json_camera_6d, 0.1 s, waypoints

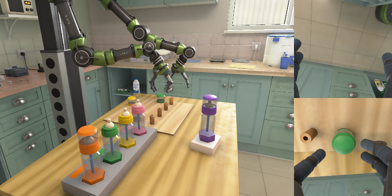R 79 -47 1094, 2 94 33, -92 -11 37, 57, tips 0 -38 145, 12 36 147, -12 37 146. L 212 -91 1347, 2 94 33, -96 -7 26, 126, tips 0 75 145, 12 -74 147, -12 -74 147. Base. Camera 1262, -2 -94 -33
{"right": {"position": [0.079, -0.047, 1.094], "rotation": [-0.382, 0.318, -0.868, -0.924, -0.108, 0.367], "gripper": 0.057, "thumb": [0.000, -0.038, 0.145], "index": [0.012, 0.036, 0.147], "middle": [-0.012, 0.037, 0.146]}, "left": {"position": [0.212, -0.091, 1.347], "rotation": [-0.264, 0.327, -0.907, -0.964, -0.069, 0.256], "gripper": 0.126, "thumb": [0.000, 0.075, 0.145], "index": [0.012, -0.074, 0.147], "middle": [-0.012, -0.074, 0.147]}, "base": [0.000, 0.000, 0.000]}

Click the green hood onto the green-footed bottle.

{"right": {"position": [0.079, -0.040, 1.096], "rotation": [-0.382, 0.317, -0.868, -0.924, -0.108, 0.367], "gripper": 0.058, "thumb": [0.000, -0.037, 0.145], "index": [0.012, 0.036, 0.147], "middle": [-0.012, 0.037, 0.146]}, "left": {"position": [0.212, -0.091, 1.346], "rotation": [-0.264, 0.327, -0.907, -0.964, -0.068, 0.256], "gripper": 0.126, "thumb": [0.000, 0.075, 0.145], "index": [0.012, -0.074, 0.147], "middle": [-0.012, -0.074, 0.147]}, "base": [0.000, 0.000, 0.000]}
